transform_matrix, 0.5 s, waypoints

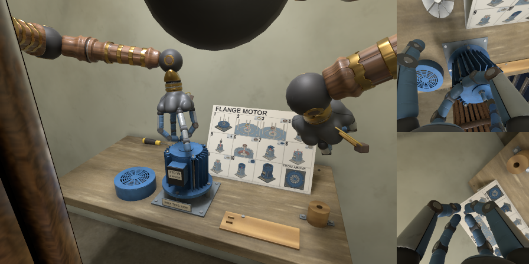R 579 -412 288, 78 -26 -57, 12 95 -27, 19, tips 0 -19 179, 19 0 178, 0 19 178, -20 0 178. L 582 58 194, -15 -14 -98, 63 -77 1, 3, tips 0 11 163, 116 0 177, 0 -12 162, -121 0 175. Base. Camera -138 -316 569, 85 35 -39, 37 -93 -2
right matrix: -0.617 0.121 0.777 0.579 -0.143 0.954 -0.262 -0.412 -0.774 -0.273 -0.572 0.288; gripper: 0.019; thumb: 0.000 -0.019 0.179; index: 0.019 0.000 0.178; middle: 0.000 0.019 0.178; ring: -0.020 0.000 0.178
left matrix: 0.759 0.633 -0.155 0.582 0.618 -0.774 -0.137 0.058 -0.206 0.008 -0.978 0.194; gripper: 0.003; thumb: 0.000 0.011 0.163; index: 0.116 0.000 0.177; middle: 0.000 -0.012 0.162; ring: -0.121 0.000 0.175
base: 0.000 0.000 0.000

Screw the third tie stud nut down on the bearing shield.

right matrix: -0.622 0.122 0.774 0.580 -0.140 0.955 -0.263 -0.412 -0.771 -0.272 -0.576 0.289
left matrix: 0.757 0.635 -0.155 0.582 0.620 -0.772 -0.137 0.058 -0.207 0.007 -0.978 0.192; gripper: 0.007; thumb: 0.000 0.013 0.163; middle: 0.000 -0.014 0.162; ring: -0.120 0.000 0.176
